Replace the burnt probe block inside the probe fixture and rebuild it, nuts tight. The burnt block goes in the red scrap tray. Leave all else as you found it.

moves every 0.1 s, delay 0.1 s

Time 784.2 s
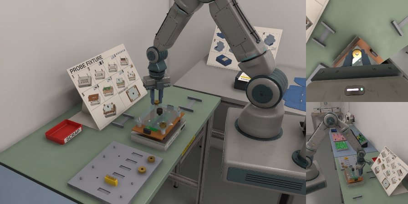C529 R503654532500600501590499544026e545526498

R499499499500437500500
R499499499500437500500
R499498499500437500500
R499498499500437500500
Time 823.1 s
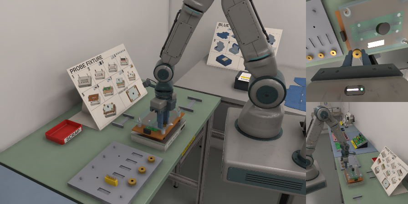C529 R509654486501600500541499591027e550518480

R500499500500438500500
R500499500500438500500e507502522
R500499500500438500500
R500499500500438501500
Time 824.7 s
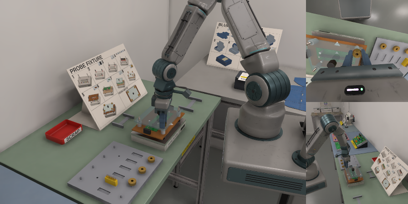C529 R509654486500600500500500400027e559530517

R500500500500463500500
R500500500500485500500
hold
hold
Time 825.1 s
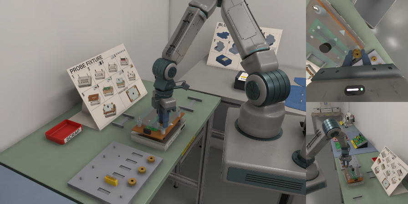C529 R509654486501600500543500410027e560533521

R501489500
R500480498500502500500
R495480488500511500500
R488488475500523500500
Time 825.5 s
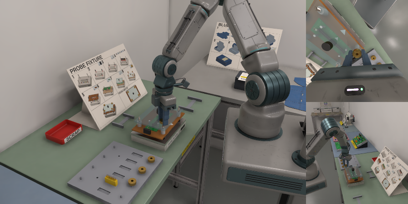C529 R509650486501600500542500409027e563531520

R478497458500534500500e468495472
R473504446499541499500e455500465
R470511439499545499500e448505457
R468515436500546500500e448508452
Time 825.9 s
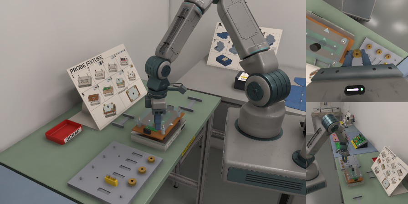C529 R500648468501600500492500400027e546529505

R468516434500546500500
R468516435500546500500
R469516436500546500500
R469516436500546500500
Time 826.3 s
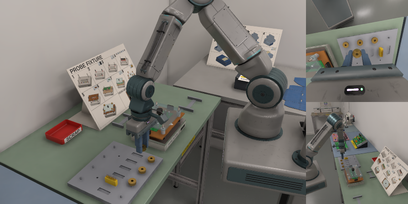C529 R486655442501600501433501426027e527535483

R471516439500546500500
R474518446500545500500
R482522463500539501500
R490524481500531501500
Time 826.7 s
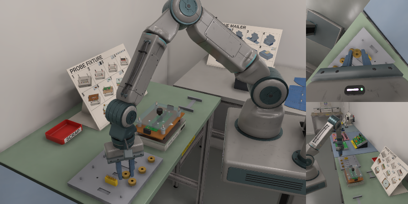C529 R476661420501600501403502474027e518542466

R497519495500518500500
R499510500
R500504501
hold
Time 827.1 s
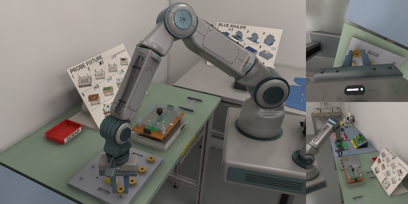C529 R473669415501600501400501503027e515547459

hold
R500505500
R501511501500500501500
R501514501
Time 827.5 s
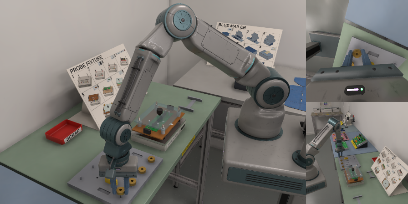C529 R473671415501600501400501503027e514548458

R501512500
R500507500
hold
hold
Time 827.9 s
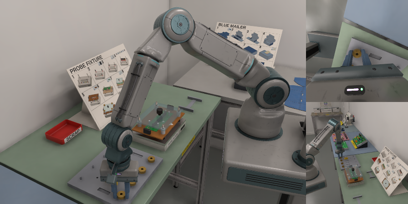C529 R473675415500600501400500503027e513550457

R500501500499500500515
hold
hold
hold
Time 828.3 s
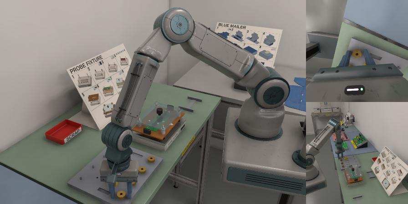C529 R473675415500600500400500503042e513550457

R500493500500504500500
R500483500500511500500
R501473505501519500500
R504469512501526499505
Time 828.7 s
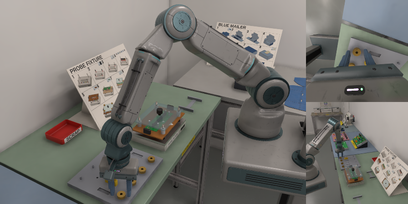C529 R473669416500600501401500517042e516546457

R509471527500530499500
R515477545500531499497e524471523
R520482558500530500500
R521484563500530500500
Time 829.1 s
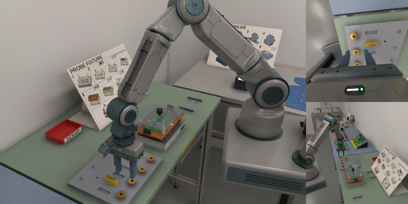C529 R478660429500600501415500552044e523537462

R521484563500531500500
R521484563500531499500
R521484563500530499500
R522484564501530499500
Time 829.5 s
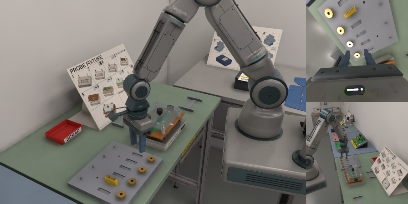C529 R488652458500600500450500587044e539524475

R522484563501531499500
R521485563501531499500
R521486564501531500500
R521486564501530500500
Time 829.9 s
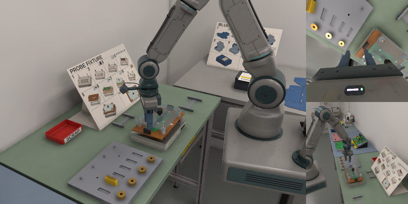C529 R496646480501600501487500599044e548519480

R521487561500530500500
R519489555500531500500
R514496543500528500500
R509507526501523499500
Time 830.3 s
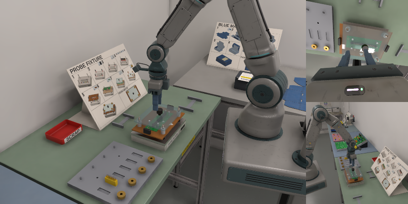C529 R505642506500600500535500594044e557516485

R505513513501516499500
R501511504
R500506501
hold
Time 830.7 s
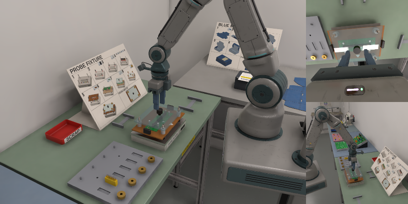C529 R506646509501600501548499588044e554517487

hold
hold
R501507499
R501515499499501501500
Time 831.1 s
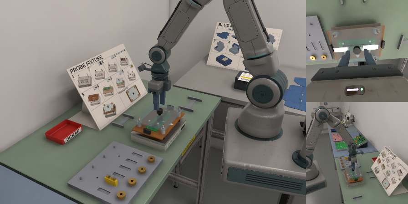C529 R506647509501600501548499588044e554518487

R500519500
R500516500
R500509500
R500503500
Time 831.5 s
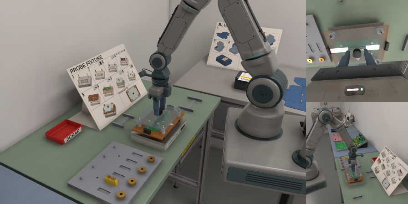C529 R506653509500600500548500588044e550521490

hold
R500500500500500500474
hold
hold
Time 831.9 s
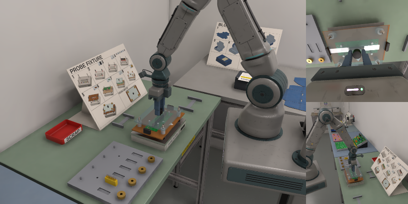C529 R506653509500600500548500588026e550521490

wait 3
R500491500500500500490
R500482500
R500476500
R501474500
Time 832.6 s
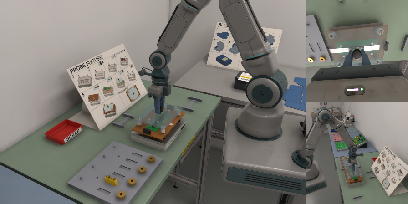C529 R506650509500600500548500588025e552519489

R500474500
R497475499
R486481495
R472488490
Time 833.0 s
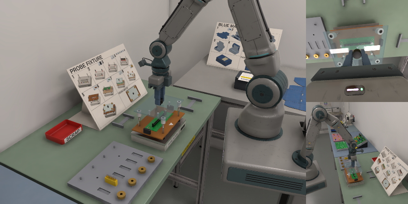C529 R506640509500600500549500587025e559515485

R456496483
R445499479
R439501477
R437501476
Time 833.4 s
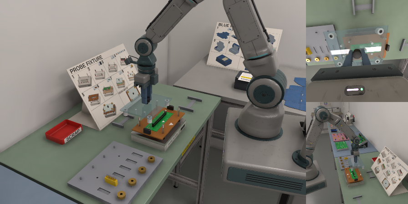C529 R486637502501600500548499587025e547520484

R436501476e461526499
R437502476500501501500
R438507478
R439514477499501501500
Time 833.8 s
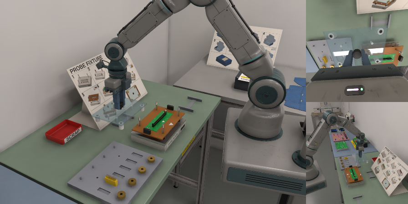C529 R460638492501600501549499587025e530532482

R442524479
R446533481
R453541484
R462544486500501501500
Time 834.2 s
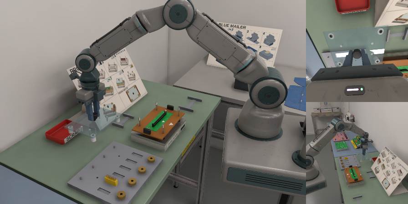C529 R439647485501600500549499587025e516547480

R477540492
R490532497
R498520501
R500510501
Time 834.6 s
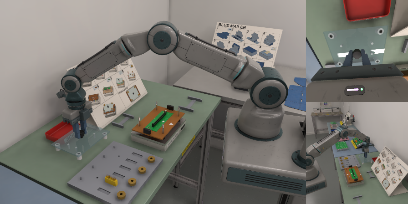C529 R428664480500600500550500587025e506565477

R500503501
hold
hold
R500503500
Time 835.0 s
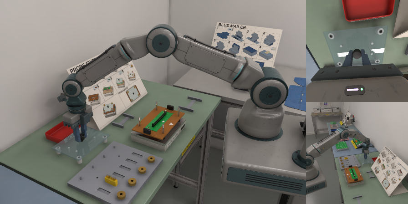C529 R428666481500600500550500587025e506566477

R500508500
R500510500
R500508500
R500504500
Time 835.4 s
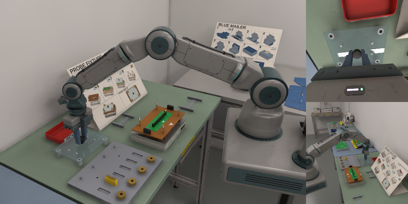C529 R428669481500600500550500587025e505568477

hold
hold
R500499500500500500500
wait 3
R500500500500500500519
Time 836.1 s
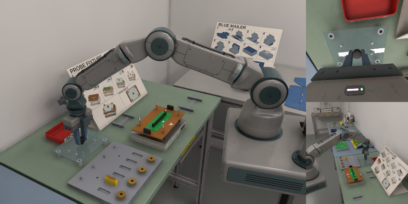C529 R428669481500600501550499587025e505568477

R500500500
hold
hold
hold
R500492500499495500500
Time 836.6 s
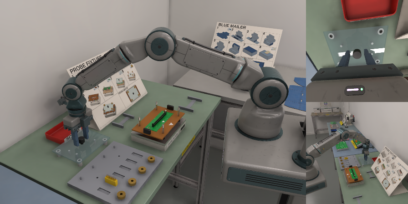C529 R428670481500600501550499587044e505568477

R501481500499489500486
R507474503500483500500
R515473505500479500500
R530476511500477500500
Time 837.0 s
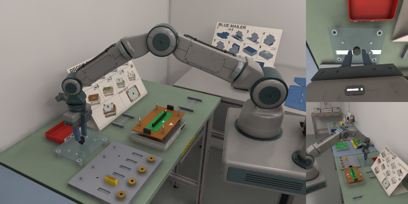C529 R430662481500600500534499594030e508561479

R547480518500476500500
R559482521500476500500
R563482523500476500500
R562482523500476500500
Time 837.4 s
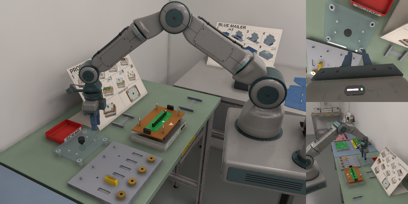C529 R449654488500600500501500600030e523541487

R561483523500476500500
R554487520500476500500
R546492517501476499500
R545497517501476499500
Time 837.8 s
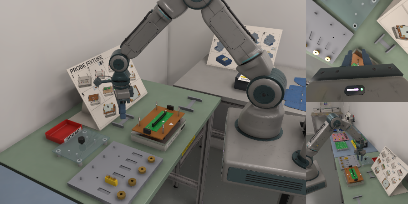C529 R471648496499600500471500596030e536531492

R551499519500476499500
R557500521500476500500
R556500521500476500500
R545501517500476499500
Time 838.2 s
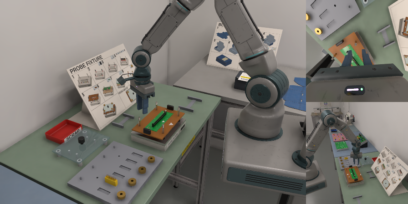C529 R494647505500600500436500577030e553522498

R531502512500476499500
R516510507500479500500
R507519503500483500500
R502519500500490499500
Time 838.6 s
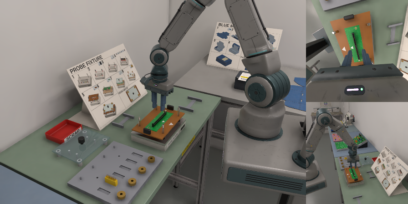C529 R506649509500600500417500556030e558521500

R500512500
R500504500
hold
hold
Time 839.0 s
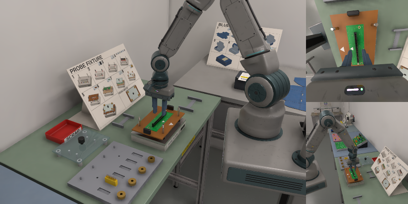C529 R506655509501600500412501548030e555523503

R500508500
R501516500
R501520500
R500517500
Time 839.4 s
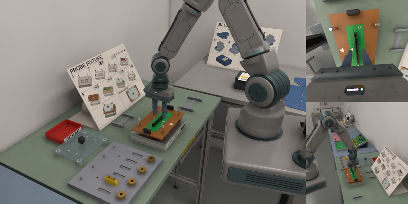C529 R506658509501600500412501548030e553525504

R500510500
hold
hold
R500500500500499500470
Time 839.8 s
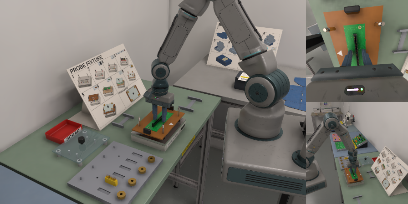C529 R506662509501600500413501548030e550527505

R500500500
R500500500500500500500
hold
hold
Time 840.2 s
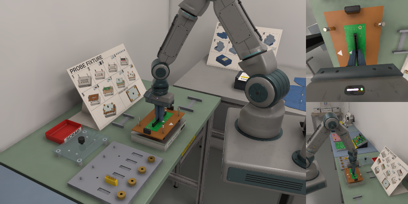C529 R506662509501600500412501548007e550527505

hold
R500491500
R500480500
R499469501
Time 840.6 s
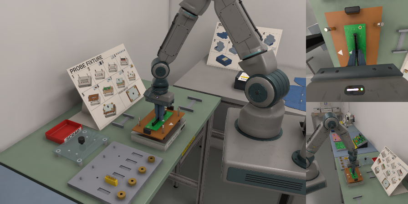C529 R506660509501600500412501548007e550527505

R495464503
R481470510
R467481518500501500500
R454492525e483518519
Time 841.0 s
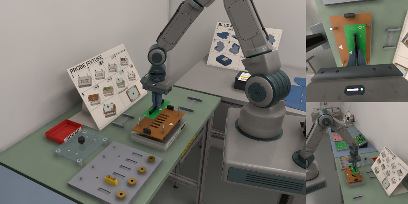C529 R501647512501600500412501548007e558522502

R450498527500501500500
R458501522
R467505517
R469515516500501501500
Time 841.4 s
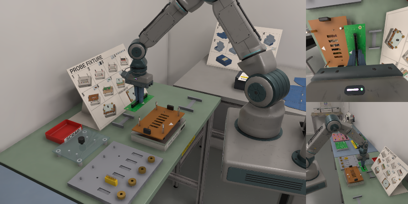C529 R483647522501600500413501549007e550530510

R466527518
R463539520
R464543519500501500500
R476539513
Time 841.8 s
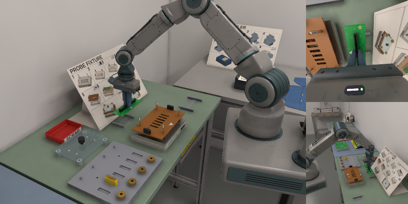C529 R469659529502600499413502550007e538543516

R488532506
R497520502
R499510500
R499503500
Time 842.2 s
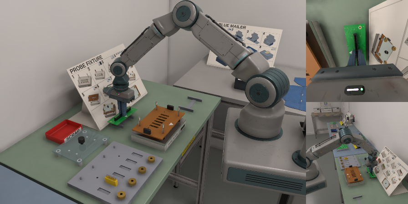C529 R464670532501600499414502551007e530555519

hold
hold
R501504500
R501509500
R500511499
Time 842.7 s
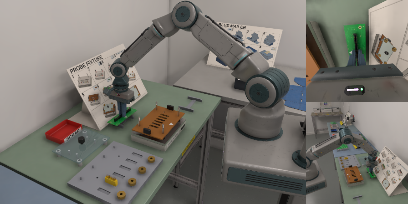C529 R464671532501600500414501551007e530556519

R500509500
R500505500
hold
hold
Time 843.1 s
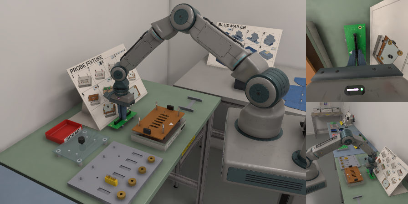C529 R464675532501600500414501550007e528558519

R500500500500500500523
hold
R500500500
hold
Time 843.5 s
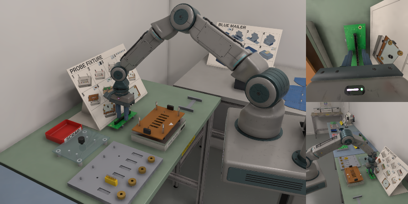C529 R464675532501600500414501550030e528558519

R500494500
R500482500
R503470496500504500500
R508462488500512500500
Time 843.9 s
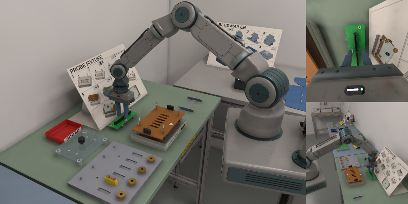C529 R465668531501600500415501552030e531554518

R515459476500521500500
R522459464500529500500
R525464461500533499500
R522472465500534499500
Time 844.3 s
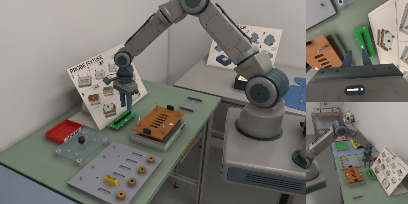C529 R471654521500600500435500576030e536541510

R518483472500535499500
R517493474499535499500
R521498467499535500500
R529500455500534500500
